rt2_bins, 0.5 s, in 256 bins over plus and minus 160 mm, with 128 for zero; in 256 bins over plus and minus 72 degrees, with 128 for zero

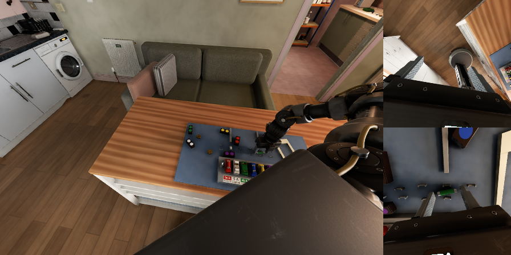R 293 -590 29, 1 0 -100, -45 -89 0, 61. L 463 432 568, 0 0 -100, 0 -100 0, 110. Base. Head -29 50. Camera 118 -37 740, 57 -31 -76, -48 -88 0

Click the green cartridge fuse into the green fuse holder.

0 128 128 127 128 128 128 206 128 128 128 128 128 128 0 128 128 128 128 128
